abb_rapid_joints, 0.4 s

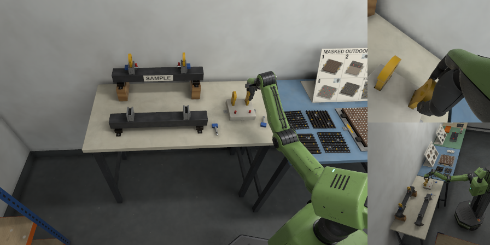R joints 67 23 61 -94 13, 692 -416 93, -1 -1 -100, 84 -54 0, 26, tips 15 18 124, 14 74 125, 6 44 63, -10 42 56. Torso joints 484. Base. Camera 128 444 1006, 51 -38 -77, -58 -81 2
MoveAbsJ [66.9,23.4,61.2,-93.8,13.4], vmax, fine, tool0;
g_MoveTo 26.4;
Set_thumb [15.2,17.8,124.4];
Set_index [13.8,74.5,125.0];
Set_middle [6.1,43.9,63.0];
Set_ring [-10.0,42.4,56.2];
Set_torso [483.9];
Set_base [0.0,0.0,0.0];

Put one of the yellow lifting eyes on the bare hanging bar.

MoveAbsJ [66.8,23.4,61.3,-93.7,13.4], vmax, fine, tool0;
g_MoveTo 11.5;
Set_thumb [16.2,48.8,115.4];
Set_index [18.4,45.4,116.4];
Set_middle [6.1,44.9,63.0];
Set_ring [-10.0,43.4,55.2];
Set_torso [508.9];
